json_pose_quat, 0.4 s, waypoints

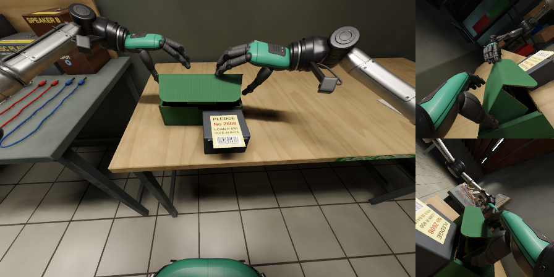R 607 -72 144, 28 58 -77, -2 80 60, 87, tips 15 -4 124, 21 98 125, 4 97 125, -13 98 122, -27 95 107. L 671 109 139, 5 -49 -87, -9 86 -50, 92, tips 15 7 124, 21 -100 126, 4 -100 125, -13 -101 121, -28 -99 105. Base. Head 0 30. Camera 235 0 336, 65 0 -76, 0 -100 0
{"right": {"position": [0.607, -0.072, 0.144], "rotation": [0.138, 0.033, 0.939, 0.312], "gripper": 0.087, "thumb": [0.015, -0.004, 0.124], "index": [0.021, 0.098, 0.125], "middle": [0.004, 0.097, 0.125], "ring": [-0.013, 0.098, 0.122], "little": [-0.027, 0.095, 0.107]}, "left": {"position": [0.671, 0.109, 0.139], "rotation": [0.013, -0.048, 0.965, -0.256], "gripper": 0.092, "thumb": [0.015, 0.007, 0.124], "index": [0.021, -0.100, 0.126], "middle": [0.004, -0.100, 0.125], "ring": [-0.013, -0.101, 0.121], "little": [-0.028, -0.099, 0.105]}, "base": [0.000, 0.000, 0.000], "head": [0.001, 0.519]}

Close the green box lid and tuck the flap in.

{"right": {"rotation": [0.138, 0.034, 0.940, 0.310], "gripper": 0.086, "index": [0.021, 0.096, 0.125], "middle": [0.004, 0.097, 0.126], "little": [-0.028, 0.098, 0.106]}, "left": {"position": [0.675, 0.101, 0.123], "rotation": [0.013, -0.047, 0.974, -0.223], "gripper": 0.091, "thumb": [0.015, 0.006, 0.125], "index": [0.021, -0.099, 0.126], "middle": [0.004, -0.099, 0.125], "ring": [-0.013, -0.100, 0.121]}, "head": [-0.005, 0.512]}
